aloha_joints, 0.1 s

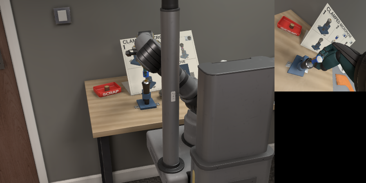R joints 75 -45 76 117 41 43 6, 459 116 177, 0 0 -100, 96 -29 0, 20, tips 13 22 104, 17 55 105, 3 55 105. Torso joints 481. Base. Camera -868 413 706, 89 -17 -42, -21 -98 -5
[1.306, -0.780, 1.335, 2.037, 0.709, 0.750, 0.097, 0.25, 0.013, 0.022, 0.104, 0.017, 0.055, 0.105, 0.003, 0.055, 0.105, 0.481, 0.000, 0.000, 0.000]

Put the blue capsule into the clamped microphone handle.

[1.303, -0.770, 1.336, 2.044, 0.713, 0.738, 0.084, 0.07, 0.014, 0.035, 0.101, 0.017, 0.046, 0.102, 0.003, 0.051, 0.103, 0.481, 0.000, 0.000, 0.000]
